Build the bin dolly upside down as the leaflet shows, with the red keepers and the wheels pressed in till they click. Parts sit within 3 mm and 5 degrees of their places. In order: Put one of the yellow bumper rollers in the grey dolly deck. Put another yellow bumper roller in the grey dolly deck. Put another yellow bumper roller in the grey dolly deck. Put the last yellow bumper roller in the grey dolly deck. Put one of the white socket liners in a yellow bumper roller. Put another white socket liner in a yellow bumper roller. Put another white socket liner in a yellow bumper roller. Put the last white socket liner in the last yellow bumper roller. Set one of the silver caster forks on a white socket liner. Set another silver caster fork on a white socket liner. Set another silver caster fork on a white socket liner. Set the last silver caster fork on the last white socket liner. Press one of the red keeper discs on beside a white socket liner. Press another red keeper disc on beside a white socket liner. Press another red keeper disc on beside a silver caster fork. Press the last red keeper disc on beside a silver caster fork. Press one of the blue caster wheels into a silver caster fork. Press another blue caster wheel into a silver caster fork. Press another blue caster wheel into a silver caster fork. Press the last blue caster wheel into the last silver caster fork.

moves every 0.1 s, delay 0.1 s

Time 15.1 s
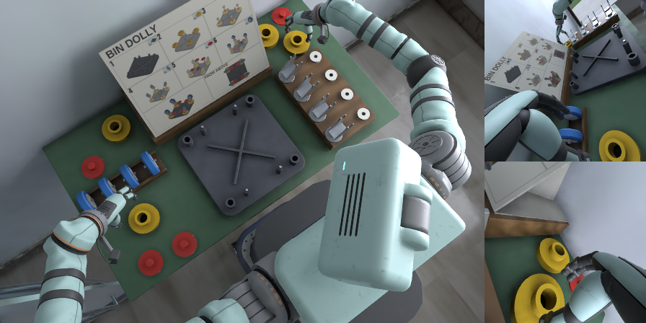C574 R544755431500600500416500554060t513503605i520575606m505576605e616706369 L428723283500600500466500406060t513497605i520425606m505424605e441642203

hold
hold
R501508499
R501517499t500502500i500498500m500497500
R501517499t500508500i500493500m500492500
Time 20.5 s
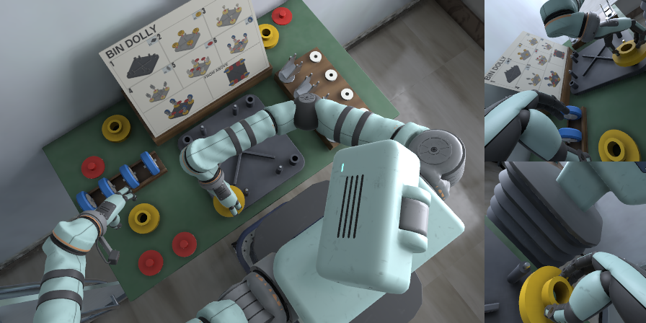C574 R491748293500600500557500418035t513514604i520561605m505562605e540705342 L428723282500600500466500406060t513497605i520425606m505424605e441642203

R503499500
R504501499499500501500
R504502499
R503502500
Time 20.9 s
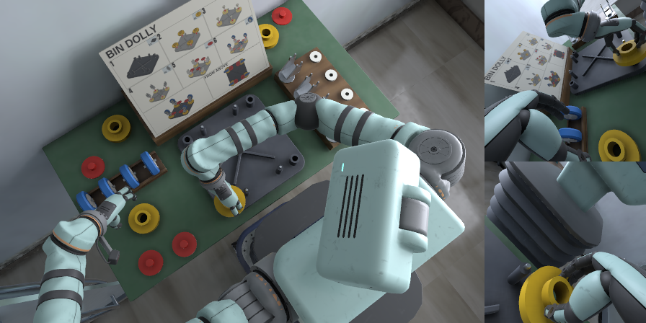C574 R491748293499600499557500418035t513514604i520561605m505562605e541706342 L428723282500600500466500406060t513497605i520425606m505424605e441642203

R502502500
R502503499
R502502499
Rt501527492i497486497m501486496
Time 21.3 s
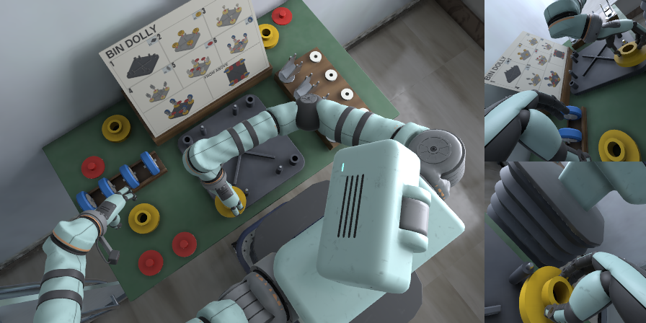C574 R492750293499600499557499418035t513514604i520561605m505562605e542708342 L428723282500600500466500406060t513497605i520425606m505424605e441642203

hold
hold
hold
hold
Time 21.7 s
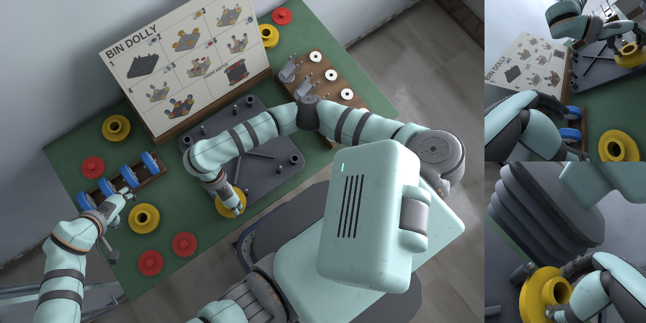C574 R492751293499600499557499418035t512514604i519561605m506563605e542708342 L428723282500600500466500406060t513497605i520425606m505424605e441642203

hold
R502499500
hold
hold
